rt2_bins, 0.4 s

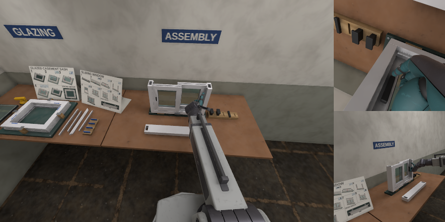R 755 -14 218, 92 -37 8, 9 0 -100, 65, tips 15 -10 122, 15 103 119, 6 37 86, -9 32 78, -19 32 71. Base. Head 5 48. Camera 32 178 873, 67 6 -74, 9 -100 0

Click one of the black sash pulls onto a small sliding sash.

0 134 129 145 128 118 129 77 128 128 128 128 128 128 128 128 128 128 128 128 128 128 128 128 128 128 128 128
